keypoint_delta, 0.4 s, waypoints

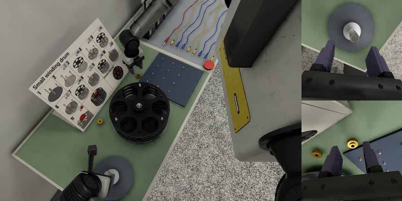R -84 823 616, 8 99 -11, 76 0 65, 42. L -172 717 80, 6 95 31, 98 0 -18, 62. Base. Camera 880, -1 89 46, 100 1 0

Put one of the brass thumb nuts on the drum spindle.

R502540497500501500499501501 L500500500 B500500500
